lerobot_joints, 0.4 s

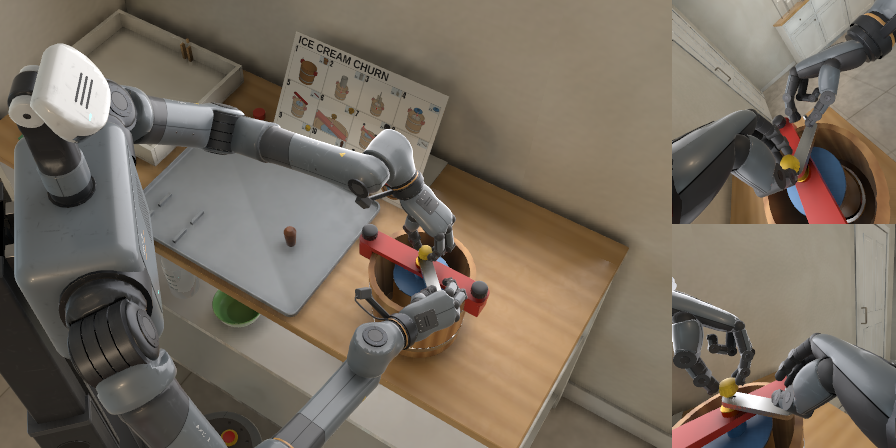R joints 18 37 -47 88 -47 -13 139, 622 -43 249, 39 71 -59, 91 -21 35, 13, tips 17 32 123, 25 62 125, 6 62 125, -13 40 67. L joints 38 30 -39 95 47 -66 1, 621 42 265, 0 1 -100, -68 74 0, 18, tips 16 -28 124, 25 -63 125, 6 -61 125, -13 -42 57. Torso joints 844. Base. Camera 260 -834 1572, 13 59 -79, 97 -23 -2
{"right_j1.pos": 17.8, "right_j2.pos": 37.1, "right_j3.pos": -47.0, "right_j4.pos": 88.4, "right_j5.pos": -46.9, "right_j6.pos": -13.3, "right_j7.pos": 138.7, "right_grip.pos": 13, "right_thumb_x.pos": 16.8, "right_thumb_y.pos": 32.4, "right_thumb_z.pos": 123.3, "right_index_x.pos": 24.8, "right_index_y.pos": 61.6, "right_index_z.pos": 124.6, "right_middle_x.pos": 5.6, "right_middle_y.pos": 61.6, "right_middle_z.pos": 124.7, "right_ring_x.pos": -13.1, "right_ring_y.pos": 40.3, "right_ring_z.pos": 66.9, "left_j1.pos": 38.0, "left_j2.pos": 29.7, "left_j3.pos": -39.2, "left_j4.pos": 94.5, "left_j5.pos": 46.8, "left_j6.pos": -66.1, "left_j7.pos": 1.2, "left_grip.pos": 18, "left_thumb_x.pos": 16.5, "left_thumb_y.pos": -28.2, "left_thumb_z.pos": 123.5, "left_index_x.pos": 25.0, "left_index_y.pos": -63.3, "left_index_z.pos": 124.6, "left_middle_x.pos": 5.6, "left_middle_y.pos": -61.4, "left_middle_z.pos": 124.7, "left_ring_x.pos": -13.5, "left_ring_y.pos": -41.9, "left_ring_z.pos": 57.0, "t1.pos": 844.2, "forward.pos": 0.0, "left.pos": 0.0, "turn_left.pos": 0.0}

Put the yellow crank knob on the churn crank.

{"right_j1.pos": 17.9, "right_j2.pos": 37.0, "right_j3.pos": -47.0, "right_j4.pos": 88.2, "right_j5.pos": -46.9, "right_j6.pos": -13.2, "right_j7.pos": 138.7, "right_grip.pos": 13, "right_thumb_x.pos": 16.9, "right_thumb_y.pos": 33.0, "right_thumb_z.pos": 122.6, "right_index_x.pos": 24.8, "right_index_y.pos": 62.0, "right_index_z.pos": 124.5, "right_middle_x.pos": 5.6, "right_middle_y.pos": 60.8, "right_middle_z.pos": 123.8, "right_ring_x.pos": -13.1, "right_ring_y.pos": 40.3, "right_ring_z.pos": 66.2, "left_j1.pos": 40.2, "left_j2.pos": 30.4, "left_j3.pos": -39.5, "left_j4.pos": 91.0, "left_j5.pos": 56.1, "left_j6.pos": -65.7, "left_j7.pos": -11.3, "left_grip.pos": 3, "left_thumb_x.pos": 17.7, "left_thumb_y.pos": -39.8, "left_thumb_z.pos": 120.6, "left_index_x.pos": 24.0, "left_index_y.pos": -57.1, "left_index_z.pos": 122.8, "left_middle_x.pos": 5.6, "left_middle_y.pos": -56.5, "left_middle_z.pos": 122.8, "left_ring_x.pos": -13.5, "left_ring_y.pos": -42.9, "left_ring_z.pos": 56.0, "t1.pos": 844.3, "forward.pos": 0.0, "left.pos": 0.0, "turn_left.pos": 0.0}
